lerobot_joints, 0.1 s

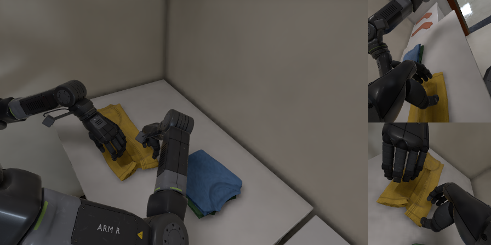R joints 40 24 -47 88 70 -71 -38, 447 -41 67, -6 5 -100, 20 98 4, 45, tips 15 17 124, 21 77 125, 4 77 125, -13 77 122, -27 79 110. L joints 16 26 -37 121 48 -74 -29, 329 30 79, 12 -7 -99, -20 97 -10, 44, tips 15 -17 124, 21 -77 126, 4 -77 125, -13 -77 122, -28 -79 110. Torso joints 340. Base. Camera 86 -498 682, 58 51 -64, 70 -71 8
{"right_j1.pos": 40.3, "right_j2.pos": 24.3, "right_j3.pos": -46.7, "right_j4.pos": 88.4, "right_j5.pos": 70.4, "right_j6.pos": -71.4, "right_j7.pos": -37.8, "right_grip.pos": 47, "right_thumb_x.pos": 14.7, "right_thumb_y.pos": 17.1, "right_thumb_z.pos": 124.1, "right_index_x.pos": 20.9, "right_index_y.pos": 76.7, "right_index_z.pos": 125.1, "right_middle_x.pos": 3.9, "right_middle_y.pos": 76.9, "right_middle_z.pos": 125.1, "right_ring_x.pos": -12.6, "right_ring_y.pos": 77.4, "right_ring_z.pos": 121.6, "right_little_x.pos": -27.3, "right_little_y.pos": 79.2, "right_little_z.pos": 109.5, "left_j1.pos": 15.5, "left_j2.pos": 26.0, "left_j3.pos": -37.0, "left_j4.pos": 121.5, "left_j5.pos": 48.1, "left_j6.pos": -74.1, "left_j7.pos": -29.5, "left_grip.pos": 46, "left_thumb_x.pos": 14.9, "left_thumb_y.pos": -17.1, "left_thumb_z.pos": 124.3, "left_index_x.pos": 20.9, "left_index_y.pos": -76.6, "left_index_z.pos": 125.7, "left_middle_x.pos": 4.1, "left_middle_y.pos": -76.6, "left_middle_z.pos": 125.4, "left_ring_x.pos": -12.5, "left_ring_y.pos": -77.3, "left_ring_z.pos": 121.9, "left_little_x.pos": -28.0, "left_little_y.pos": -79.0, "left_little_z.pos": 109.6, "t1.pos": 340.2, "forward.pos": 0.0, "left.pos": 0.0, "turn_left.pos": 0.0}

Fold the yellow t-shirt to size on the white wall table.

{"right_j1.pos": 40.3, "right_j2.pos": 23.8, "right_j3.pos": -46.9, "right_j4.pos": 87.0, "right_j5.pos": 70.9, "right_j6.pos": -71.4, "right_j7.pos": -39.0, "right_grip.pos": 47, "right_thumb_x.pos": 14.7, "right_thumb_y.pos": 16.2, "right_thumb_z.pos": 124.3, "right_index_x.pos": 20.9, "right_index_y.pos": 76.8, "right_index_z.pos": 125.1, "right_middle_x.pos": 4.0, "right_middle_y.pos": 77.0, "right_middle_z.pos": 125.1, "right_ring_x.pos": -12.6, "right_ring_y.pos": 77.4, "right_ring_z.pos": 121.6, "right_little_x.pos": -27.2, "right_little_y.pos": 79.4, "right_little_z.pos": 109.5, "left_j1.pos": 19.2, "left_j2.pos": 24.3, "left_j3.pos": -40.2, "left_j4.pos": 117.3, "left_j5.pos": 50.8, "left_j6.pos": -75.0, "left_j7.pos": -34.9, "left_grip.pos": 47, "left_thumb_x.pos": 15.0, "left_thumb_y.pos": -16.9, "left_thumb_z.pos": 124.3, "left_index_x.pos": 20.9, "left_index_y.pos": -76.8, "left_index_z.pos": 125.7, "left_middle_x.pos": 4.1, "left_middle_y.pos": -76.0, "left_middle_z.pos": 125.4, "left_ring_x.pos": -12.5, "left_ring_y.pos": -77.5, "left_ring_z.pos": 121.9, "left_little_x.pos": -28.0, "left_little_y.pos": -79.2, "left_little_z.pos": 109.6, "t1.pos": 340.2, "forward.pos": -0.1, "left.pos": -0.2, "turn_left.pos": 0.0}
